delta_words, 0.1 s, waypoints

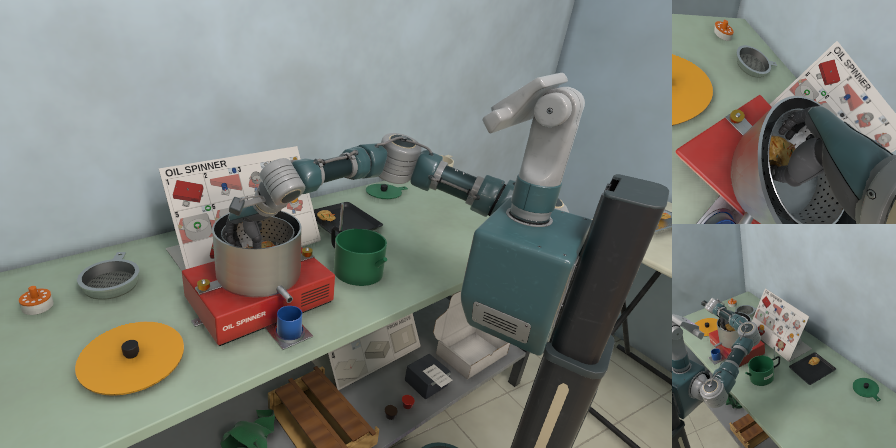R -175 540 881, 1 100 0, -77 1 64, 51, tips 15 14 125, 24 80 125, 7 80 126, -10 41 66, -21 39 60. Base. Camera 1488, 3 46 89, 100 -6 0

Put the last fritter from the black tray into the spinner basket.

R up 6 tipaway 0 open 1t500500500i500500500r500500499l500500500 B500500500
